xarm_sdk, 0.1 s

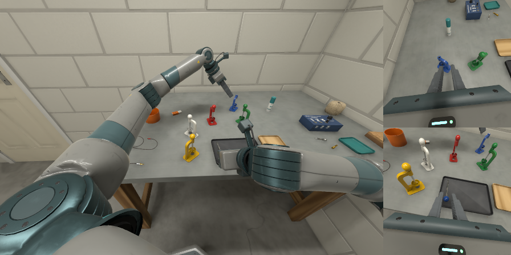R 465 112 906, 55 45 -70, 63 -78 0, 25. L 846 246 970, 42 -49 -77, -76 -65 0, 24. Camera 128 48 1287, 65 42 -63, 54 -84 0
right.set_servo_cartesian([464.9, 111.9, 905.7, -179.9, -45.4, 38.9])
right.set_gripper_position(169)
left.set_servo_cartesian([845.6, 246.4, 969.7, -179.9, -39.8, -49.7])
left.set_gripper_position(161)

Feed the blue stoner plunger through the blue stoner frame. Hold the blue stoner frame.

right.set_servo_cartesian([469.3, 114.9, 889.7, -180.0, -45.3, 39.0])
left.set_servo_cartesian([855.8, 235.4, 940.2, -179.9, -39.8, -49.7])
